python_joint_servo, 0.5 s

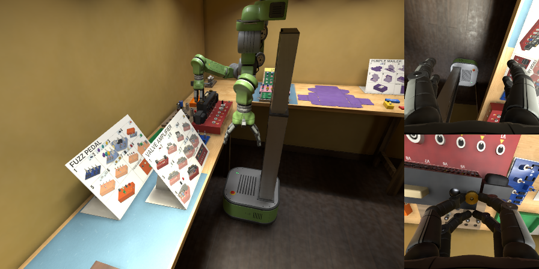R joints -47 -4 61 58 115 152 64, 393 126 187, 3 0 -100, -16 99 0, 18, tips 18 -16 147, 18 18 147, -18 8 144, -18 -8 143. L joints 96 -29 90 53 118 150 -151, 45 574 203, 0 0 -100, 99 12 0, 126, tips 18 74 147, 18 -74 147, -18 -74 147, -18 74 147. Torso joints 839. Base. Camera -44 1382 722, 28 -81 -51, -95 -30 -4
right.servo_j([-0.813, -0.062, 1.068, 1.017, 2.013, 2.650, 1.109])
right.gripper.move(0.018)
right.move_thumb(0.018, -0.016, 0.147)
right.move_index(0.018, 0.018, 0.147)
right.move_middle(-0.018, 0.008, 0.144)
right.move_ring(-0.018, -0.008, 0.143)
left.servo_j([1.669, -0.509, 1.563, 0.929, 2.067, 2.616, -2.629])
left.gripper.move(0.126)
left.move_thumb(0.018, 0.074, 0.147)
left.move_index(0.018, -0.074, 0.147)
left.move_middle(-0.018, -0.074, 0.147)
left.move_ring(-0.018, 0.074, 0.147)
torso.move(0.839)
base.move(0.000, 0.000, 0.000)

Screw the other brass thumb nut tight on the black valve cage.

right.servo_j([-0.808, -0.050, 1.027, 1.060, 1.945, 2.721, 1.336])
right.gripper.move(0.002)
right.move_thumb(0.018, 0.012, 0.131)
right.move_index(0.018, -0.024, 0.121)
right.move_middle(-0.018, -0.023, 0.124)
right.move_ring(-0.018, 0.023, 0.124)
